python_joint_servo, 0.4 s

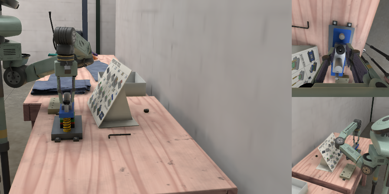R joints 35 107 71 90 -108 -108 156, 285 -502 156, 0 0 -100, -96 29 0, 31. Torso joints 604. Base. Camera -191 -1710 497, 56 79 -25, 82 -58 4
arm.servo_j([0.619, 1.872, 1.242, 1.570, -1.890, -1.881, 2.718])
arm.gripper.move(0.031)
torso.move(0.604)
base.move(0.000, 0.000, 0.000)

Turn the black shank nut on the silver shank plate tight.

arm.servo_j([0.593, 1.952, 1.315, 1.572, -1.963, -1.805, 1.936])
torso.move(0.603)
